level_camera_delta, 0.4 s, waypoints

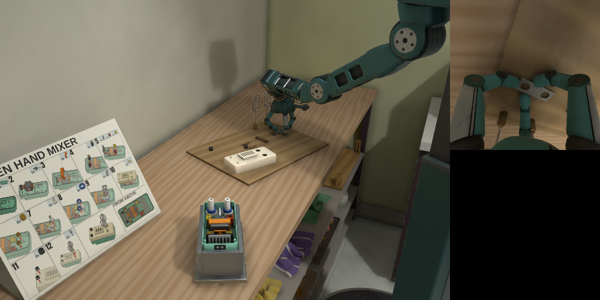R 222 694 1548, 0 100 0, -80 0 -60, 28, tips 0 -20 136, 20 12 136, -20 12 136. Base. Camera 702, -1 45 89, 100 1 0

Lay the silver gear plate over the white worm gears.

R500490500500500500485t500499498i494497497m506497497 B500500500
